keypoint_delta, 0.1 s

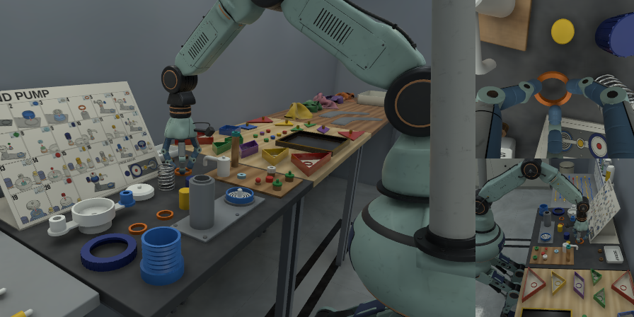R -152 339 932, 1 100 0, -76 0 -66, 36, tips 0 -27 146, 23 12 146, -22 13 146. Base. Camera 376, 1 31 95, 100 -4 0

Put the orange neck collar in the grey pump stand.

R505459485489500489511500510t500509497i487494495m512493495 B500500500
